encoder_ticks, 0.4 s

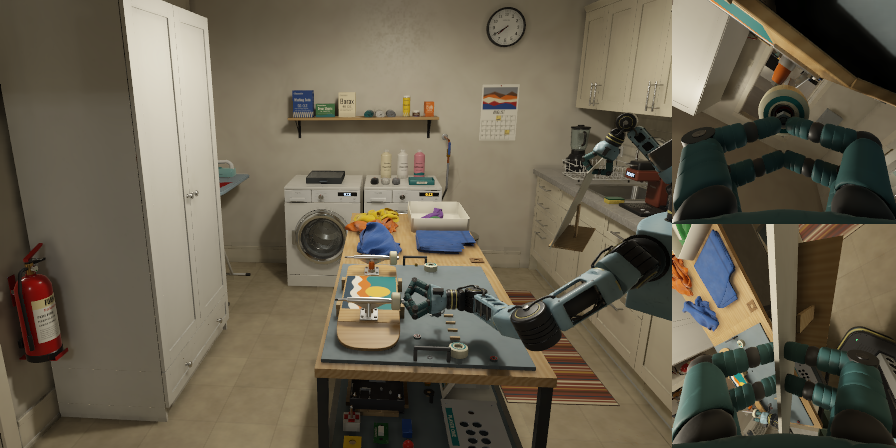R joints 118 67 -70 80 -85 111 -1, 483 -418 410, 42 13 -90, -86 -27 -44, 0, tips 19 -7 107, 19 5 107, -19 6 107, -19 -7 108. L joints 33 58 -52 97 -31 -78 42, 596 473 123, 70 71 0, -60 60 -53, 3, tips 19 9 109, 19 -10 109, -19 -6 107, -19 5 107. Torso joints 689. Base. Camera -370 1493 738, 75 -60 -26, -63 -78 -1
3388,2809,1252,2954,1076,3308,2042,0,19,-7,107,19,5,107,-19,6,107,-19,-7,108,2418,2702,1461,3155,1695,1166,2525,3,19,9,109,19,-10,109,-19,-6,107,-19,5,107,689,0,0,2048

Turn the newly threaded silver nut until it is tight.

3389,2808,1253,2954,1076,3308,2042,0,19,3,98,19,-7,97,-19,-7,96,-19,9,90,2556,2693,1305,3119,1749,1131,1870,0,19,2,104,19,1,101,-19,1,102,-19,-1,102,689,0,0,2048
